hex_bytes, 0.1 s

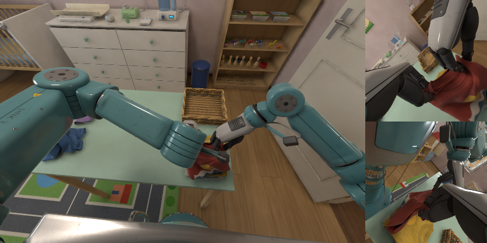R 133 420 216, 0 100 0, -100 0 -10, 1, tips 18 41 125, 20 59 124, 3 53 126. L 22 421 229, 0 100 0, -5 0 -100, 1, tips 13 -31 124, 22 -46 124, 3 -47 126. Base. Camera 1374, 0 79 61, 100 0 0

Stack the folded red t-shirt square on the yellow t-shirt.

7DE7FB849800800800FFF8008008008008008008008008007F77D984C800800800FFF800800800800800800800800800800800800
